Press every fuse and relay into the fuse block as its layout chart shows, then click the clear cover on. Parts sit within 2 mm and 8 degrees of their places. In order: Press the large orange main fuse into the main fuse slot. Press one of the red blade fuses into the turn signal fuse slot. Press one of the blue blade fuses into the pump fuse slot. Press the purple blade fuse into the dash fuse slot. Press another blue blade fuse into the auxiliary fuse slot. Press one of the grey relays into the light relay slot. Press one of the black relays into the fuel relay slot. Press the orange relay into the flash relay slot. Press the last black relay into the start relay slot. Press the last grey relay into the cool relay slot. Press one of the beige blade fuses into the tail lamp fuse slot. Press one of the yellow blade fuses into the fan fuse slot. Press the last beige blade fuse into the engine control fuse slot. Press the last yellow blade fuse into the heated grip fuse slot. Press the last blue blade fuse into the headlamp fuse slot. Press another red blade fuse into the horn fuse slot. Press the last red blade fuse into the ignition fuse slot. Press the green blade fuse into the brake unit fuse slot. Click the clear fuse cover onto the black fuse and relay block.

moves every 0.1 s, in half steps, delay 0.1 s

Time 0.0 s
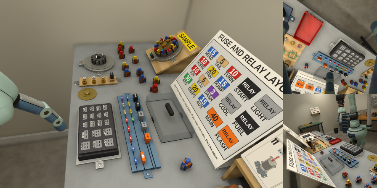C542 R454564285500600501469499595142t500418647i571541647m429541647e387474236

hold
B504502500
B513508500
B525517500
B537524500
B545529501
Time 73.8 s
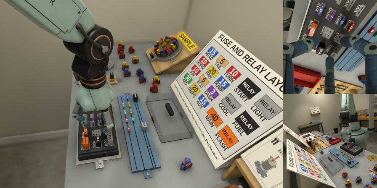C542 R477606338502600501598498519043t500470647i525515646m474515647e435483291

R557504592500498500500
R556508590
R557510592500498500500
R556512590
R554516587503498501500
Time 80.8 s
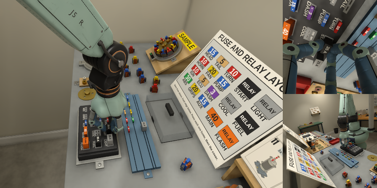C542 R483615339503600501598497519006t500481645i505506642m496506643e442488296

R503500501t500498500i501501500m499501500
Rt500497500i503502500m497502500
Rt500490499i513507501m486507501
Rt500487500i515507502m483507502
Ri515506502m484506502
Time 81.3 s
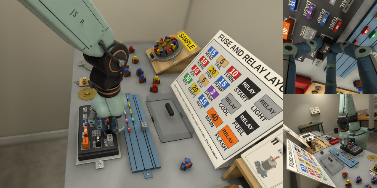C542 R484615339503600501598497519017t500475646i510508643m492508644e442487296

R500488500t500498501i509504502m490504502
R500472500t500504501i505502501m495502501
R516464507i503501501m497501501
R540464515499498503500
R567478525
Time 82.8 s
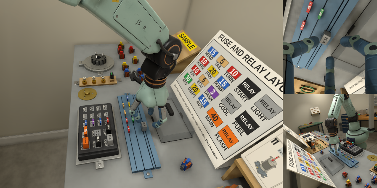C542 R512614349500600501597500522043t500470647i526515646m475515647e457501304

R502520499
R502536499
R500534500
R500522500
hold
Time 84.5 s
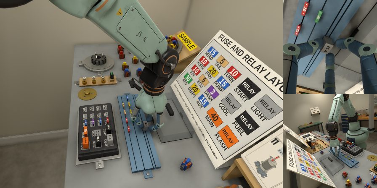C542 R513621349500600501597499522025t500479647i518510647m483510647e460504305

Ri496498500m505497500
Ri496498500m505497499
Ri496498500m500499499
Ri496497500
Rt500501500i495497500
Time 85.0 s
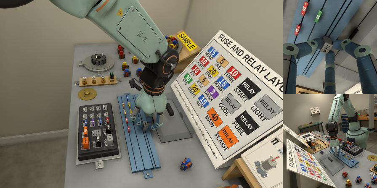C542 R513621349500600501597499522018t500477647i512507647m488507647e460504305

Rt500509496i491494494m511493494
Rt500524487i474484478m529483479
Rt500537476i463478460m540477461
Rt500538473i464478458m537477458
R503490501t500538473m535478459
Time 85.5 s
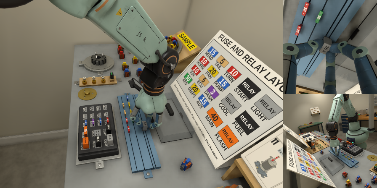C542 R512621349500600500597500522007t500479646i505504643m496504643e460504305

R503474501
R488458496t500537474
R457450487
R430448478
R414446471501500497500
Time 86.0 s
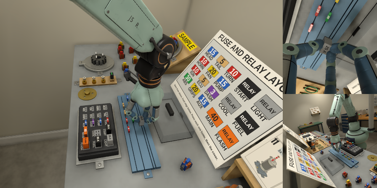C542 R509613348500600501597499522006t500480645i505505643m496505643e455498302

R408454470
R403462468
R406484469
R415514473500500500500
R438536479
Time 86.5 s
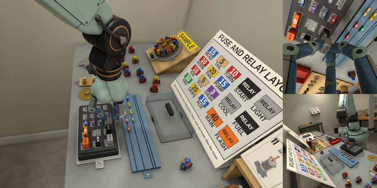C542 R482603339503600502597497522006t500480645i505505643m496505643e437483291

R469544491
R489538497498500501500
R497518499
hold
hold
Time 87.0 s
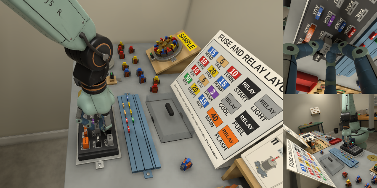C542 R475611337503600501597497522006t500480645i505505643m496505643e436483292

hold
R501504502500502500500
R500508504500504500500
R499510503
R500514500500502500500
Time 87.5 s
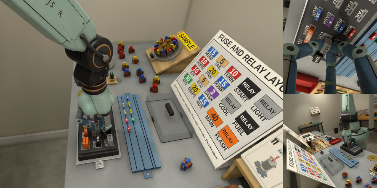C542 R475612338503600501598497521006t500480645i505505643m496505643e437484293

R500518500
R500522500i465478460
R500524500
R500526500m534477460
hold
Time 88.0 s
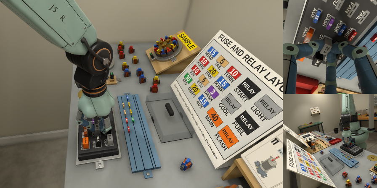C542 R475615338502600501598497520006t500481644i505505643m496506642e438485294

R502520499
hold
hold
R503508501t500520490i479486483m520486483
R503500501t500501500i499500500m501500500
R501498502t500498500i501501500m499501500
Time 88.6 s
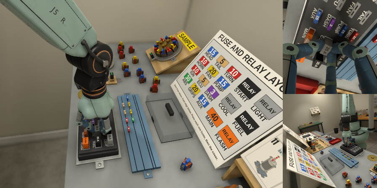C542 R475615337502600501598498520007t500481645i505505643m496506643e438485294

R501494502t500497500i503502500m497502500
R500480500t500494500i510505501m489505501
R500468500t500492501i511505502m487505502
R500476500i511504502m488504503
Rt500499501i507503502m492503502
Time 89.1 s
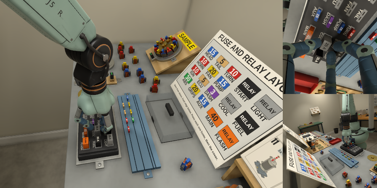C542 R475611338503600501598497520024t500473646i514510645m487510644e436484292

Rt500504500i505501501m495501501
hold
R501500502t500505500i496497500m503497500
R509492511499500503500t500509500i496498500m503498500
R518484526499498506500t500504500i496498500m504498500
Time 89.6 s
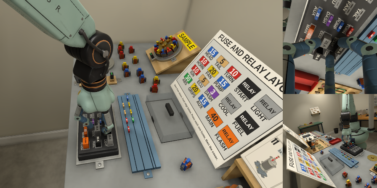C542 R475610338503600501598497520033t500475646i521512647m479512646e436483292

R534490547499498506500t500504500i496498500m504498500
R544502564499498506500t500499500i499500500m501500500
R549512571499498506500t500510496i487493493m512493494
R547520569500498507500t500503500i499499500m502499500
R544526564t500511495i486491492m514492492
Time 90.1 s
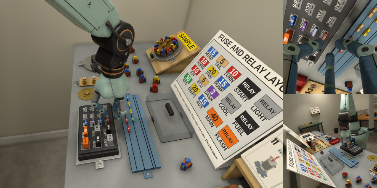C542 R484609351497600499598503522019t500481646i514509646m485509645e443490300

R540530557500500504500t500498502i505502503m496502503
R527530540t500508496i489494494m511494494
R516528523t500495503i508505504m493504504
R507516512i506504503m494503503
hold
